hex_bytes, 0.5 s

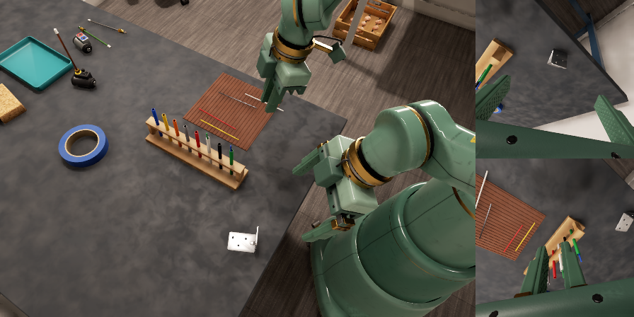R 68 503 437, -19 98 -7, 28 -1 -96, 18. L 120 512 226, -45 89 -2, 4 0 -100, 110. Camera 705, 1 86 52, 100 -1 0

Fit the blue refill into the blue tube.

4D298590B7CA7086EDD627E17FB8167FC7E97F6000
